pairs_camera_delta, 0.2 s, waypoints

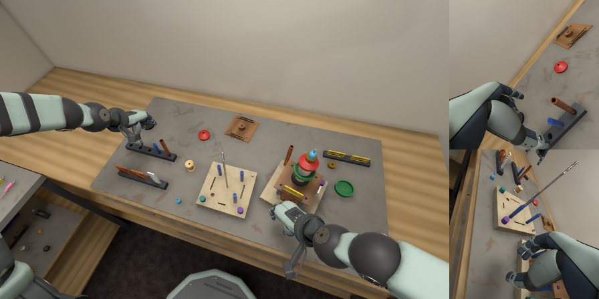R 150 197 557, 7 55 83, -44 -73 52, 32, tips 13 17 105, 20 62 105, 5 62 105, -8 34 55. L -252 -54 684, 8 55 83, -32 80 -50, 51, tips 12 3 105, 13 -85 105, 5 -37 63, -8 -34 55. Base. Camera 675, -7 -55 -83

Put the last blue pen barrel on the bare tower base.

R: position x=+0 y=+0 z=+0 rotation rx=+0.0 ry=-0.5 rz=-0.4 grip=+1 thumb thumb_x=+0 thumb_y=+0 thumb_z=+0 index index_x=+0 index_y=-1 index_z=+0 middle middle_x=+0 middle_y=+0 middle_z=+0 ring ring_x=+0 ring_y=+0 ring_z=+0 | L: position x=+1 y=+6 z=+10 rotation rx=+0.2 ry=+0.3 rz=+0.6 grip=-7 thumb thumb_x=+0 thumb_y=-5 thumb_z=+0 index index_x=+0 index_y=+7 index_z=+0 middle middle_x=+0 middle_y=+0 middle_z=+0 ring ring_x=+0 ring_y=+0 ring_z=+0
